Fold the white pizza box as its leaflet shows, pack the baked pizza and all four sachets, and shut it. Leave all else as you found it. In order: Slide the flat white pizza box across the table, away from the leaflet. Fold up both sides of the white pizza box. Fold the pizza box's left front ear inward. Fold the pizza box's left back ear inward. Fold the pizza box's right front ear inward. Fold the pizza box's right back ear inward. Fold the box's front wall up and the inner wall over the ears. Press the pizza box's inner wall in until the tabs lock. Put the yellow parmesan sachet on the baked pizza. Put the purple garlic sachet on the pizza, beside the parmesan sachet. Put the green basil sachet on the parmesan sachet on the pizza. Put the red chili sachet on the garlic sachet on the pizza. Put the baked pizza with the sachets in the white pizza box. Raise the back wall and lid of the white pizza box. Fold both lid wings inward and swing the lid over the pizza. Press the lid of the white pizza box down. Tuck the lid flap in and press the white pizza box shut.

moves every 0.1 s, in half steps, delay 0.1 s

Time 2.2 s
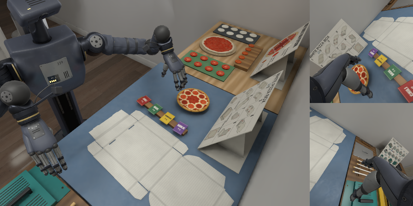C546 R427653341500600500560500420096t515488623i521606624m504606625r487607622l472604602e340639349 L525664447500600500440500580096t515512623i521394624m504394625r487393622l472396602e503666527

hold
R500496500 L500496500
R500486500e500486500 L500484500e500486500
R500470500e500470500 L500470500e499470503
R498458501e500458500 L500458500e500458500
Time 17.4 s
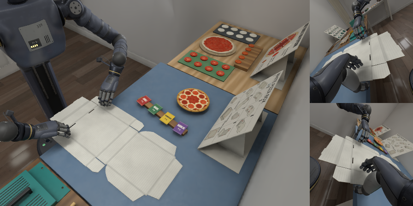C546 R400699390512598519581480555057t514511624i521583626m504583625r488583622l472585609e299647374 L443699448485598483530520593057t515489624i521417625m504417625r488416622l472415609e451674553

R497520499527494481500 L496520502474506521500
R495512503530492479500 L498512505472506524500
R495510504528492480500 L497512503474506521500
R503508507512496492500 L493508494489504510500
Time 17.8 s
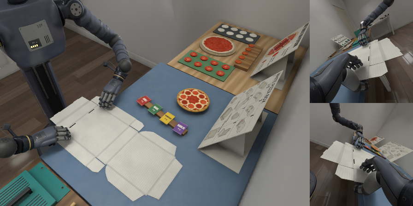C546 R400703391524589539574458552057t514511624i521583626m504583625r488583622l472585609e298654377 L442703448470589467528542586057t515489624i521417625m504417625r488416622l472415609e445677558

R510506513495500504500 L490504487504502498500
R514502516489500510500 L488502484511502490500
R510500517487500510500 L488500484513500490500
R508496512480500514500 L490496489520500486500
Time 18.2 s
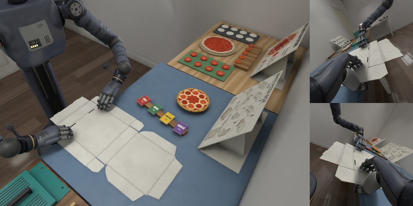C546 R402704393521590537575461554057t514511624i521583626m504583625r488583622l472585609e300656378 L440704445471590469531540587058t515490624i521417625m504417625r488416622l472415609e444679556

R504494509473500519500t501501500 L492492493528500480500
R506492508471500522500 L495492494531500477500t500497500
R506492508470500525500t501505500i500498500m500500501r500494500l500494500 L494492492531500477500t501495500
R505492511470500525500t502511500i500496500m500498501 L494492492531500477500t501494500i500502500m500500501r500506500l500506500
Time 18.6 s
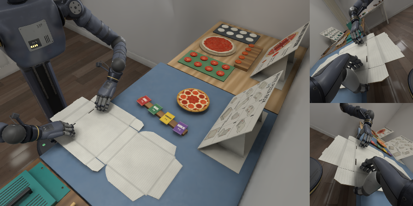C546 R402703394508598518578482559061t514507624i521583626m504582624r488583622l472585609e303651374 L439703444485598487535517592062t514494624i521417625m504417624r488416622l472415609e450676550

R507494510470500525500t502518499i500493499m500497500e540478481 L493492490534500478500t501487500i500505500m500502501
R508494512468500526500t502521498i500493499m500496500e550484484 L490492489534498478500t502480499i500508499m500504500
R512494516468500526500t502518499i500496500m500497500 L489492485533498476500t502477498i500508499
R519494527472500524500t502511500i500501501m500498501 L482494475532500479500t502481499i500505500m500503500
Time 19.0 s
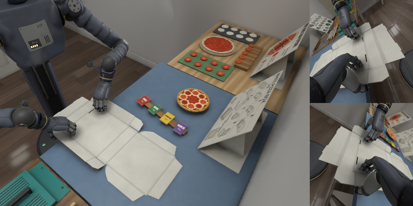C546 R403701395491599495579510560052t513510624i521575625m504581624r488578622l472579609e310647371 L439701443502599510535490593056t513492624i521422625m504419624r488422622l472420609e456674537

R528494536474500521500t502507500i500504501m500501501 L473492462527500483500t502488500i500500501m500500501
R534492539488502508500t503507500i500506500 L471492456511500490500t503491500i500496501m500498501
R531492534503502497500t503509501i500505500m500502500 L475494461496498500500t503495501i500492501m500496501r500494500l500495500
R519490522515504484500t503508501i500505500m500503500r500506500l500505500 L486490475481496511500t503495501i500493500
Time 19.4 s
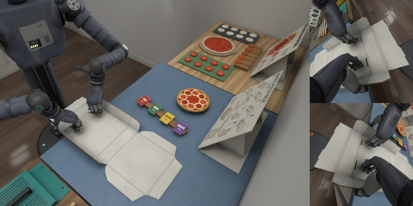C546 R407698401481597482578526557060t513504624i521579625m504580625r488578622l472579609e323647370 L435698437512596523532474591058t513494624i521423625m504420625r488422622l472420609e457672520

R511486510522506476500t503509501 L497486488470494516500t503493501l500495500
R509484500527508472500t503511501i500502500l500505500 L504484494466492518500t503490501
R515484493525508473500t503511500 L510484489468492517500t503489501
R532488479518508483500t503511500 L528488474477492513500t503489500
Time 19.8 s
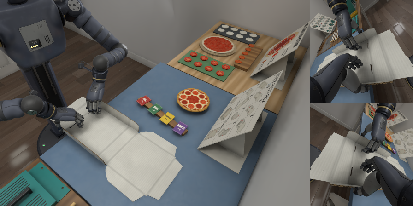C546 R411695402498600498583503556062t514506624i521583625m504583625r488583622l472585609e317648371 L434695434501600503530497595063t514495624i521417625m504417626r488416622l472414609e455674526

R553492467513508490500t503512500 L546492461488492508500t503488500
R563496460508508494500t503512500 L556496454492492506500t503487500
R560496463508510494500t502505500i500496500m500496500r500496500l500497500 L554496455492492506500t502496500i500504500m500504500r500504500l500503500
R546494476514516491500t501501500i500495500m500495500r500495500l500496500 L538494463489484510500t501500500i500505500m500505500r500505500l500504500
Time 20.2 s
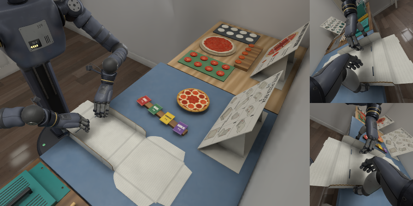C546 R421694395505600506586493550061t514507624i521583625m504583625r488583622l472586609e320650371 L444694426495600494524507597061t514493625i521417625m504417626r488417622l472414609e455674526

R531492490518522492500t501502500i500500499m500501500r500494500l500495500 L518492472485476516500i500501500m500501500r500505500l500505500
R521496501520528491500t502515500i500497500m500500499r500497500l500496500e489508505 L502496481484472518500t502486500i500503500m500501499r500504500l500504500
R515500508520532491500t504533497i500490499m500496499 L497500484486468517500t504467498i500510499m500504499r500502500
R514508511519534493500t506547491i500481497m500490498 L494508483488466517500t506453492i499518497m500509498
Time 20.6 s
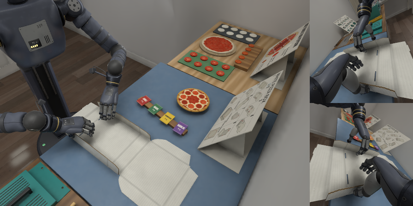C546 R428693393513598517593482533060t511504624i521578625m504581625r488577622l472580609e322652372 L448693420486598483505518598062t511497624i521422625m504421625r488423622l472420609e453676526

R515512513518532496500 L492512482490468516500t507458491i499515497m500508498
R511510510513520499500t504492501i500509501m500502501r500501500l500501500 L494510487496480511500t504505501i500492501m500497501r500499500l500499500
Rt506479505 L494512492498492505500t506518504m500494502
Rt508474505i500512502 Lt508522504i501488502
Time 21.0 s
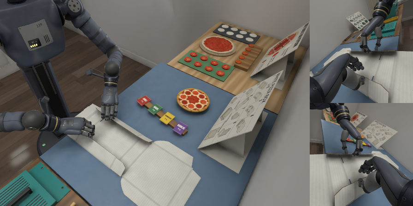C546 R430692394519595524596477514027t510531621i521571624m504575624r488578622l472580609e319654373 L448692418482595475486522596028t510471622i520430625m504425625r488422622l472421609e447681527

Rt509479503 Lt509519502
Rt509486501 Lt509513501
Rt508494500 Lt509507501
Rt507498500 Lt507502501
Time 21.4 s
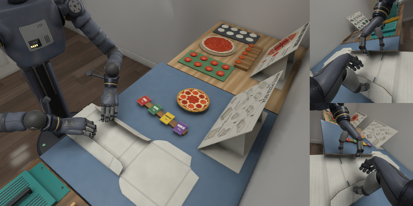C546 R431693394518595524597478514055t515507625i521577625m504577625r488578622l472580609e320654373 L448693417482595475485522596055t515492624i521423625m504422625r488422622l472420609e447681527

Rt505502500 Lt506499501
Rt504504501 Lt505496500
Rt504506501 Lt505494500
Rt504508501 Lt504493500
Rt504509500 Lt504492500
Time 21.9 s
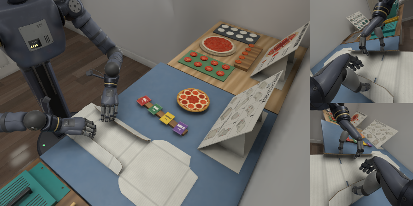C546 R430693394518595524597478514056t516507625i521577625m504577625r488578622l472580609e320654373 L447693417482595476486522596055t516493625i521423626m504422625r488422622l472420609e447681527

Rt503511500 Lt504490500
Rt503512500 Lt504489500
Rt503513499 Lt504488500
R500506500t503514499 L500504500498500501500t504487499
R491482480501498497500t503515499 L516480515497502499500t504486499
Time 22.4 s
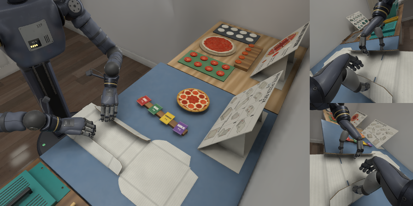C546 R430693394518595524597479514054t516509625i521577625m504577625r488578622l472580609e319654373 L447693418482595476486522597054t515491625i521423626m504422625r488422622l472420609e447681527

R479452459497498495500t503515499 L535450532497502497500t504486499
R466436445492512493500 L542438549496490491500t502491499e519484537
R459440449488522492500t500504499 L539440555497478484500t500496500e510490540
R472462469489516496500t498496500 L522462538499482489500t497504500
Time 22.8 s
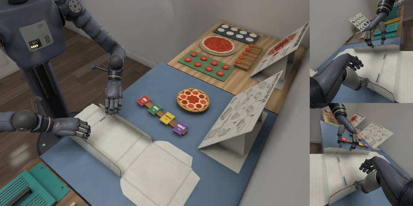C546 R426685386521596521596476512038t518524624i521577625m504578625r488578622l472580609e313649372 L454685424486595474485524596040t519477624i521423626m504422625r488422622l472420609e451678532

R490488489t497492501 Lt496508501
Rt497492501 L506504499500500500500
L505504497
L500500500
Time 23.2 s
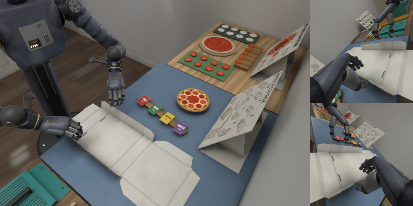C546 R422680382524596515597475507044t516518624i521577625m504578625r488578622l472580609e308646371 L457680429492596473478525594045t516482625i521423626m504422625r488422622l472420609e452677535

R498498501499500498500
R498500501
hold
L500500500
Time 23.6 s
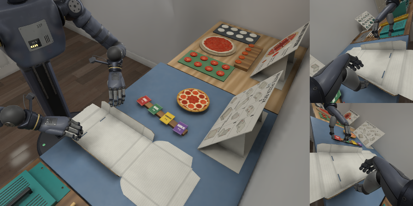C546 R422680382524596514596474507046t515516625i521577625m504578625r488578622l472580609e308646371 L457680429492596472479525594046t515483625i521423626m504422625r488422622l472420609e452677535

hold
L498500501
hold
hold
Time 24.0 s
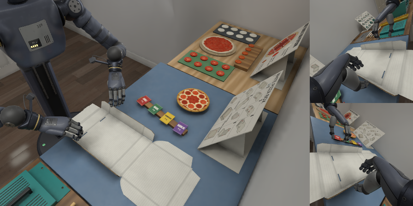C546 R422680382524596514596475507046t515516625i521577625m504577625r488578622l472580609e308646371 L457680429492596473479525594046t515483625i521423626m504422625r488422622l472420609e452677535

R540510506492484510500 L487510519486490489500
R579518514483466521500 L472518539470480479500
R596518522479458525500 L466520551464476475500
R592520521478462524500 L468520550467478476500
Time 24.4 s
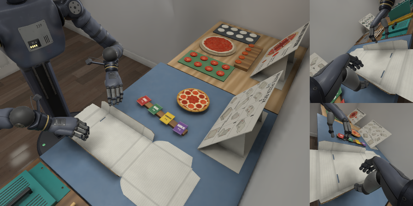C546 R430683383515598511596483520046t515516625i521577625m504578625r488578622l472580609e321648370 L454682432502593462474537589046t515483625i521423626m504422625r488422622l472420609e444682544

R578534517483472517500 L473526532476484480500
R566552509489484510500 L476532511486490489500
R556566503 L485536496
R547568502 L491536491499498498500
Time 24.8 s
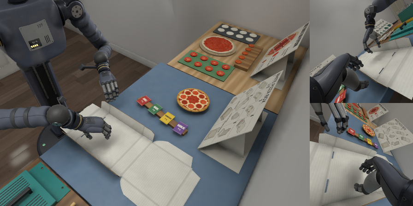C546 R447690386500600501591500542046t515516625i521577625m504578625r488578622l472580609e348648375 L449687439520582447470557577046t515484625i521423626m504422625r488422622l472420609e424689557

R532558503 L497526495
R514542502e514510511 L493512494
R503522501 L477498473
R497518499500500500500 L464492446
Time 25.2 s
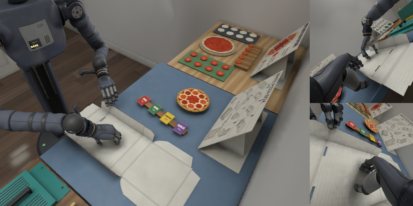C546 R455701387500600500591500542048t515514624i521577625m504577625r488578622l472580609e356651380 L448692437521582447470557576046t515484625i521423626m504422625r488422622l472420609e419691557

Rt500502500 L475496428500498500500
Rt500503500 L491502425500494500500
Rt500503500i500501500 L513502437500482500500e480516423
Rt500504500 L531502453500470500500e484510432
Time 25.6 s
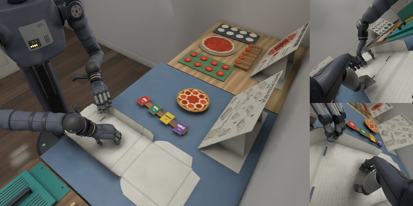C546 R455701387500600500591500542048t515514624i521577625m504577625r488578622l472580609e356651380 L442691424523582447469557576048t514485625i521423626m504422625r488422622l472420609e414696541

L543502469500464500500t501499500e490504445
Rt500504500i500501501 L552500483500460500500t501499499e498500457
Rm500500501 L556500498500460500500e510496469
Rt500505500 L553498509500466500500e520496482
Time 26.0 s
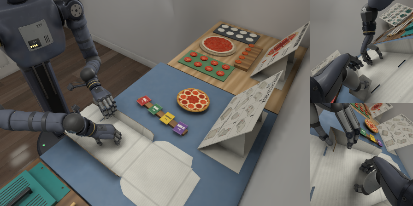C546 R455701387500600500591500542048t515514624i521577625m504578625r488578622l472580609e356651380 L451691417535582455450557565048t515485625i521423626m504422625r488422622l472420609e412697528

L518486509500494500500t500499500e532494503
Ri500502500 L481474502501520502500e542490518
Rt500505500 L470464492507530506500t499499500
Rt500506500 L477462484515530508500
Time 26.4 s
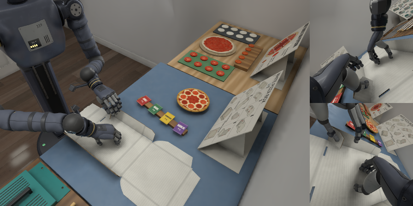C546 R455701387501600500591499542048t515514625i521577626m504578626r488578622l472580609e356651380 L455688419538582457446557562047t516484624i521423626m504422625r488422622l472420609e418695528

L503468479523526507500
Rm500500499 L535478480529524504500
Rt500506499 L568494484529524495500t500500501
L592508490527526487500
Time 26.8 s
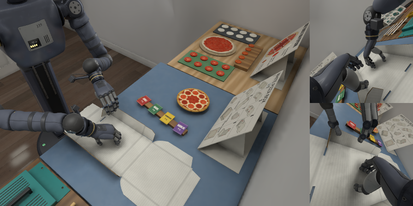C546 R455701387500600500591500542048t515515625i521578626m504578625r488578622l472580609e356651380 L454681415526590464458544579046t515484624i521423626m504422625r488422622l472420609e434689522

L605514493526526484500
Ri500501500m500500501 L607514492526524484500
L605516493525524482500
L602516492525524482500
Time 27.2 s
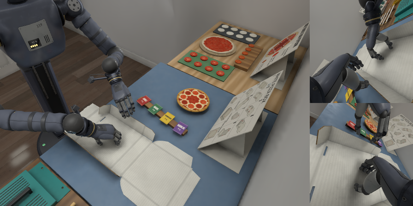C546 R455701387500600500591500542047t515516624i521578625m504578625r488578622l472580609e356651380 L475683414531593478478529593047t515484625i521423626m504422625r488422622l472420609e452676521

Rt499505500 L602516492525524482500
L602518492525526482500
L600520493526526484500
L592526488524522485500
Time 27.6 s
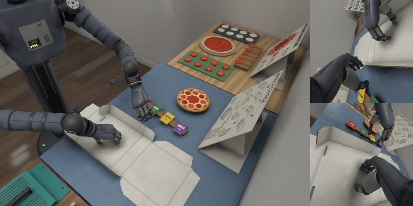C546 R455701387500600500591500542047t515516624i521578625m504578625r488578622l472580609e356651380 L498687413541591489500512599047t515484625i521423626m504422625r488422622l472420609e462664517

L549544477515514489500
Ri500501500 L502554466505508496500
L475528452500506500500
L468494444501506502500
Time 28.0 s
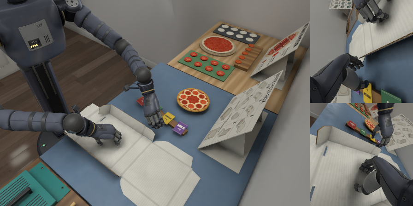C546 R455701387500600500591500542047t515516624i521578625m504578625r488578622l472580609e356651380 L509695409546588494512500599047t515484625i521423626m504422625r488422622l472420609e463659508

L461484445502510504500
Rt499505500 L456490452502516508500
Ri500501501 L449498471503522512500i500498500
L447500491503526512500t500497500i500502500m500504500r500503500l500503500
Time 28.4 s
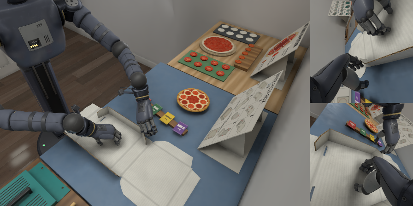C546 R455701387500600500591500542047t515516624i521578625m504578625r488578622l472580609e356651380 L500693398543590492520500598046t515484625i521424625m504422625r488422622l472420609e461656499

L453498513503526512500t500492499i500504500m500502500
Ri500501500 L467498529503522512500t501482497i500510499m500505499r500507500l500506500
L482500528504516509500t502471492i500516497m500508498r500506500l500506500
L495504522503512507500t504464485i500521494m500512497r500505500l500505500
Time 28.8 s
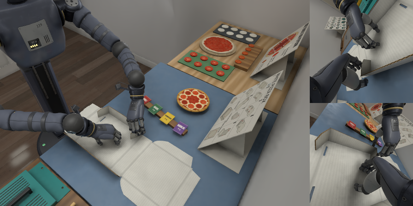C546 R455701387500600500591500542046t515516625i521578626m504578625r488578622l472580609e356651380 L490692400533593486538500593034t516475624i520428625m504425625r488426622l472424609e462657501

Rt499504499 L499502516503508505500t503480492i500513496m500506498
Rm499500500 L499500512503508505500t501495499i500508498m500506499r500506500l500506500
L496500506502508504500t501501502m500503501r500507500l500507500
Rt499504500 L496502502501506502500t502496499i500511497m500503500
